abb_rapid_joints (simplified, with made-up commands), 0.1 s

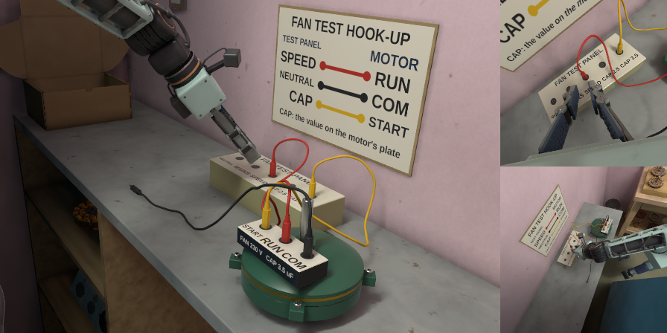R joints -30 26 -38 96 -23 39 78, 626 -135 121, 38 -51 -77, -88 -46 -12, 23. Torso joints 255. Base. Camera -208 -305 429, 91 18 -38, 21 -98 5
MoveAbsJ [-29.9,26.0,-38.0,96.2,-23.1,39.4,77.9], v10, fine, tool0;
g_MoveTo 22.8;
Set_torso [255.0];
Set_base [0.0,0.0,0.0];

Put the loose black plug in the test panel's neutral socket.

MoveAbsJ [-25.1,23.5,-34.3,95.8,-15.4,39.6,75.4], v200, fine, tool0;
Set_base [-0.1,0.0,0.0];
